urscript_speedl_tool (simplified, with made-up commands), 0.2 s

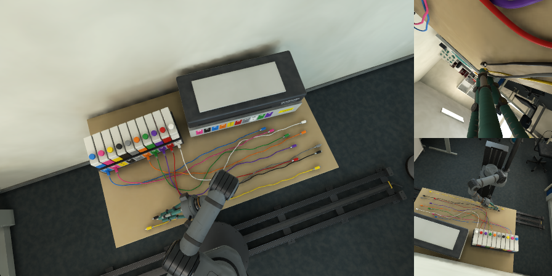R -218 1260 -44, -85 44 -29, 41 90 14, 16. Base. Camera 1303, -1 96 27, 100 1 0

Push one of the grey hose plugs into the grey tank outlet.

speedl(in_tool([0.066, -0.130, -0.077, 0.00, 0.59, 0.27]), a=5)
rq_move(255)
set_base([0.000, 0.000, 0.00])
